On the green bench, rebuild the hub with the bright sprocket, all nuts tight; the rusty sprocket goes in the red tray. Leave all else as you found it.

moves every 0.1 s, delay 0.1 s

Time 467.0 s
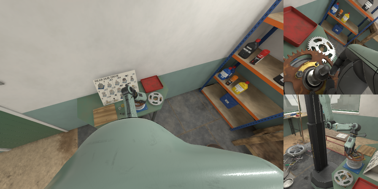C558 R500711363491600500599509509005t522539628i524573630m508552587r487548578e493659275 E486558

R499500499499514499500t500501500m500501502
hold
hold
hold
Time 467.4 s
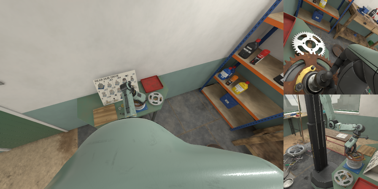C558 R500711363492600501599508489005t522539628i524573630m508553589r487548579e493658278 E486558

hold
R500501501500499500500t500501500i500498500
Rt500504500i500495500
R500500500500498500500
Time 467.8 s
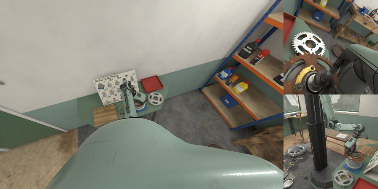C558 R500711363492600501599508490004t522540628i524572631m508553589r487548579e493658278 E486558

R500500500500497501500t500499500i500495500
R501500500500493500500i500495500
R501500500500486500500t501502498i501497498
R501500501500474500500t501507497i501496496m500500496r500500497
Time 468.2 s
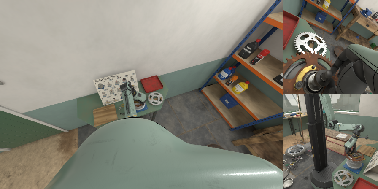C558 R500711363492600500600508498001t522540629i524568631m508553589r487548579e493659275 E486558

R501500501500463500500t501510496i502493495r500500496
R501500501501461500500m500500496
R501500501501462500500t501510496m500500496r500500497
R501500502501463500500m500500496r500500497
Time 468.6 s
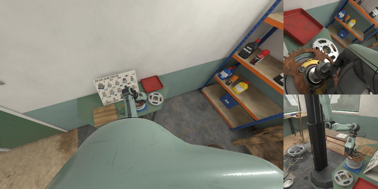C558 R500711364493600495587509549001t522540629i525568630m508553585r487548575e497662262 E486558

R501500502500465500500m500500496r500500497
R501500502500467500500m500500496r500501497
R501500502501475501500m500500496r500501497
R501500501501488501500
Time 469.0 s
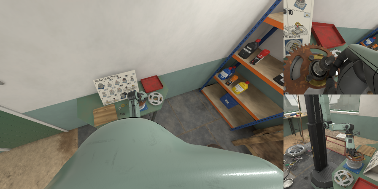C558 R500711364496600492551509586001t522540629i525568630m508553579r487549571e500663255 E486558

Rt501510495m500501497r499501497
hold
hold
R501499500t500505498i500496499
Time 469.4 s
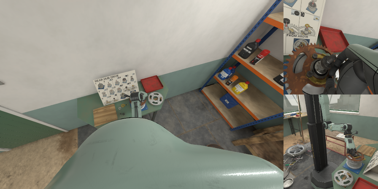C558 R500711364496600492545509589001t522540629i525568630m508554576r486550568e500663255 E486558

R501498500500503500500t500499500i500499500m500499501r501499501
R501497500500515500500i500501500
R500497499500527500500
R500498499500533500500t500498500i500505500m500500503r500500503
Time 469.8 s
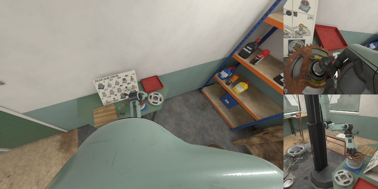C558 R500710364495600493563509577002t522540629i525568630m508553577r487549569e499663257 E486558

R499500499500535500500i499505500m500500507r500499506
R498501499499537500500t500499500m500499508r500499507
R499501499499539500500t500501500m500500507r500500507
R499502499499541500500m500500506
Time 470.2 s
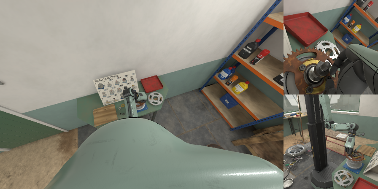C558 R500710363491600498594509532005t522538629i524573630m508552585r487548577e495661267 E486558

R498503499499541500500
R499502499499531500500r500500501
R500500499499514500500
R500500499
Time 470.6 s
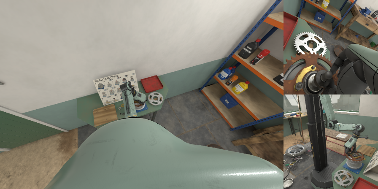C558 R500711363491600501599509489005t522539629i524573630m508552589r487549579e493658277 E486558

hold
Rm500500501r500500501
Rt500504500i500496500
R500500501500499500500t500505500i500495500
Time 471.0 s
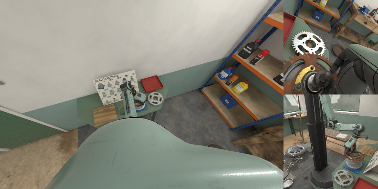C558 R500711363491600501599509489003t522540629i524573631m508552590r487549580e493658278 E486558

R500500500500498500500i500495500
R501500500500498500500t500499499i500495500
R501500500500495500500t500501498i500498499
R501501500500489500500t501505497i501496497m500500497r500500497
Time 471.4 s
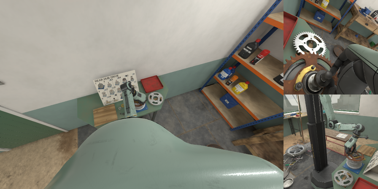C558 R500711363491600500599509494001t522540629i524568631m508552590r487549580e493658277 E486558

R500500501500479500500t501510496i501494496m500499496r500500496
R501500501500467500500t501510495i501493496
R502500501501461500500t501511495i502492496m500500496r500500496
R502500501501461500500m500500496
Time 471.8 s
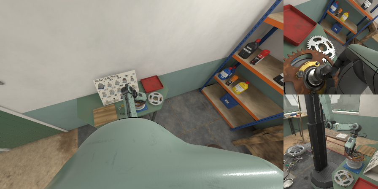C558 R500711363492600496592509538000t522541629i524569631m508552585r487549575e496661267 E486558

R502500502501463500500m500500496r500500497
R501500502501465500500m500500496r500500497
R501500502500466500500
R501500502500470500500m500500496r500501497
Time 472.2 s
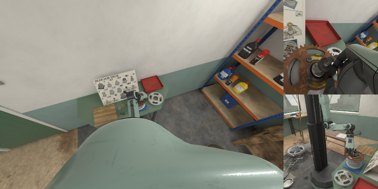C558 R500711364495600492559509580000t522541629i525568631m508552580r487549571e499663257 E486558

R501500501501483500500
hold
Rm500502498r499501498
R501500501500500501500
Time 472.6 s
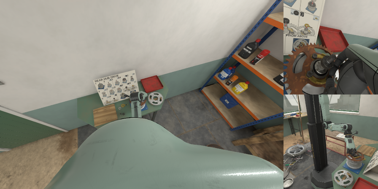C558 R501711364497600492546508588000t522541629i525568631m508552577r487550569e500663255 E486558

hold
Rr500501499
Rt500507497i500494497
R501499501t500502499i500498499
R501498500500504500500t500499500i500501500r500499501
R501497500500516500500
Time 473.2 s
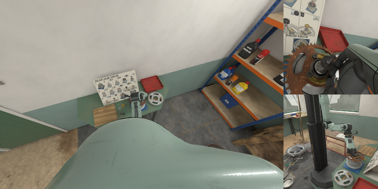C558 R501711364496600492546509588001t523541630i525568631m508554576r486551567e500663255 E486558

R500497499500527500500t500499500i500502500
R499499499500533500500t500498500i500504500m500499503r500499502
R498500499500536500500i499504500m500499507r500499506
R499500499499537500500t500499499m500500507r500498507
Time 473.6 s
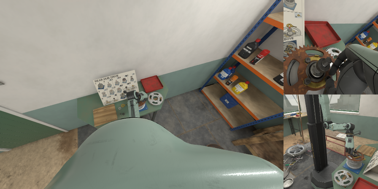C558 R500710364493600495578508562004t522539629i525571631m508553578r486550569e497662261 E486558

R499501499499539500500m500500507r500499507
R499502499499541500500m500500507r500500505
R498503499499541500500r500500504
R498502499499529500500
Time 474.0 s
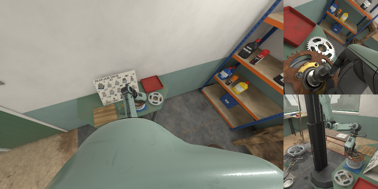C558 R500711363491600500599509507005t522539628i524573631m508553587r486548578e493659275 E486558

R499501499499512500500
Rm500500501
hold
hold
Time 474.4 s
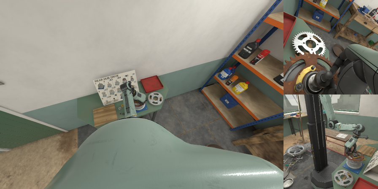C558 R500711363491600501599509489005t522539628i524573631m508553589r486548580e493658278 E486558

hold
Rt500502500i500497500
R500500500500499500500t500505500i500495500
R500500500500498500500i500495500
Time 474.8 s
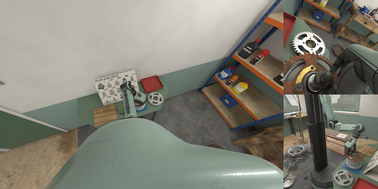C558 R500711363491600501599509489004t522540628i524572631m508553590r486548580e493658278 E486558

R501500500500497500500t500499500i501495500
R501500500500493500500t500500499i500498499
R501500500500486500500t501504497i501496497m500500498r500500498
R500500501500474500500t501508496i501494496m500499496r500500496
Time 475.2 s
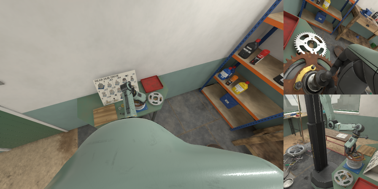C558 R500711363491600500600509498001t522540629i524568631m508553590r486548579e493659275 E486558

R501500501500463500500t501509496i502493496
R501500501501460500500t501510496i502492496m500500496r500500496
R501500502501462500500m500500496r500500497
R501500502501464500500m500500496r500501497
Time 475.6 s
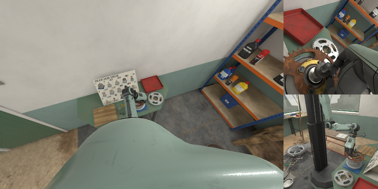C558 R500711364493600495586509550000t523541629i525568631m508552584r486548574e497662262 E486558

R501500502501466500500m500500496r500501497
R501500502500467500500
R501500502500475500500m500500496r500501497
R500500501501488501500
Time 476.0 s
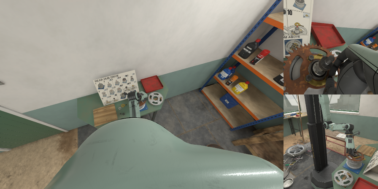C558 R501711364496600492551509586000t523541629i525568631m508552580r486549571e500663255 E486558

hold
Rm500501498r500501498
hold
Rt500505498i500496498m500501500r500500499
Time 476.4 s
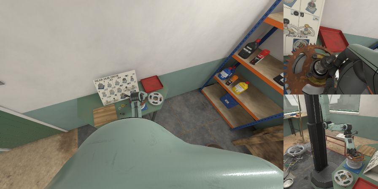C558 R500711364496600493546509589001t523541629i525568631m508553576r486551568e500663255 E486558

R500498500t501500500i500499500m500499501r500499501
R500497500500508500500t500499500i500501500
R500498499500521500500
R500498499499529500500t500498500i500502500
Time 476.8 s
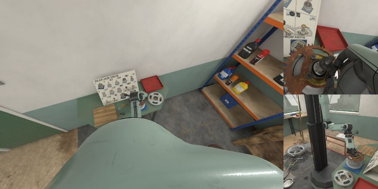C558 R500710364494600494559508581001t523540629i525569631m508552577r486550569e499663256 E486558

R500499498499534500500t499497500i499505500m500500505r500499504
R499500499500537499500t499499500m500500507r500499507
R499501499499538499500m500500507r500499507
R499501499499539500500t500501500m500500507r500500506
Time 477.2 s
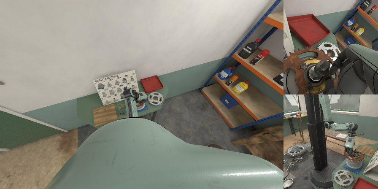C558 R500710363492600497592509538005t522538629i524573631m508552584r486549575e496661266 E486558

R499502498499540500500r500500504
R498503498499537500500m500501504
R499502499499523500500
hold
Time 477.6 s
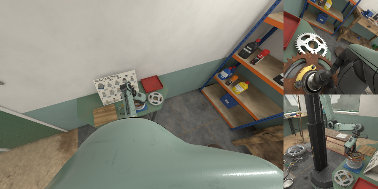C558 R500711363491600501599509489005t522539629i524574631m508553589r486549579e493658277 E486558

hold
hold
Rr500500501
Ri500499500
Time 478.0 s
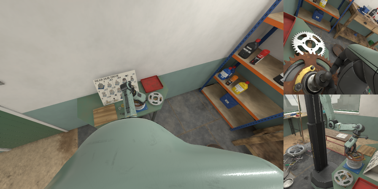C558 R500711363491600501599509489005t522539629i524574631m508553590r486549579e493658278 E486558

Rt500504500i500496500
R500500500500499500500t500505500i500495500
R500500500500498500500i500495500
R500500500500498500500t500499500i501495500
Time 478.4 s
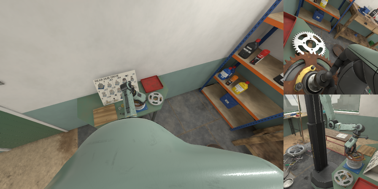C558 R500711363491600501599509490000t522542629i524570631m508553590r486549580e493658278 E486558

R501500500500495500500t500501499i500498499
R501500500500489500500t501505497i501496497m500500497r500500497
R501500501500479500500t501509495i501494495m500499496r500500496
R501499501500467500500t501510495i502492495
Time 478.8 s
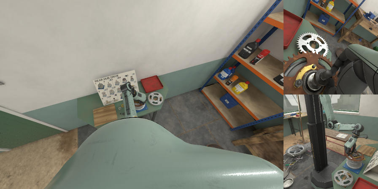C558 R500711363491600498599509509000t522541629i524569631m508553587r486549577e494659273 E486558

R501498501501466500500m500500496r500500497
R501498501501480500500m500500496r500500497
R501499500m500500496r500500497
R500498501m500500496r500501497
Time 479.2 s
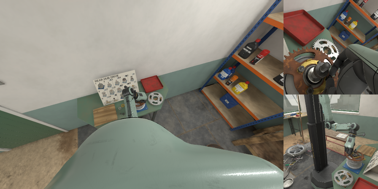C558 R500710363492600496591509540000t523541629i525569631m508552582r486549574e496662266 E486558

Rm500500496r500501497
R499498500
R500499499m500501497r500501497
hold
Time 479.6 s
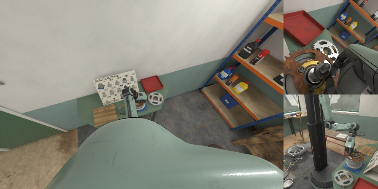C558 R500710363492600496591509540000t523541629i525569631m508553578r486550570e496661266 E486558

hold
R500498500m500501499r500501498
R500495500
R499492499
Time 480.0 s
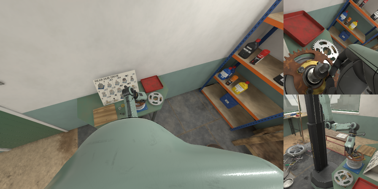C558 R500709363492600496591509540001t523541629i525569631m508554576r486551568e496661266 E486558

R498490496500499500500
R495491489
R490493481500498500500
R483496476500496500500
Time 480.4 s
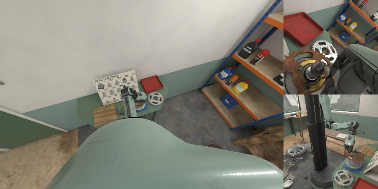C558 R498705358492600496591508541001t523541629i525569631m508554576r486551567e496662262 E486558

R475498475500495500500
R467501479500495500500
R459503485499494501500
R452505491499493501500
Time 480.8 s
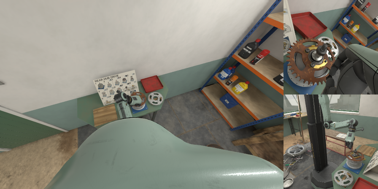C558 R484705350493600496587508549001t523541629i525569631m508554576r486551567e496663255 E486558

R449509495499492500500
R451515497499492500500
R456521499500493501500
R464527500500494501500
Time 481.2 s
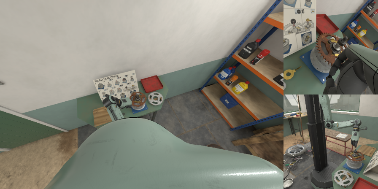C558 R463711347494600495581508558001t523541629i525569631m508554576r486551567e491663258 E486558

R471532503500494501500
R480536507500494501500
R487540510500494501500
R492539512500495501500
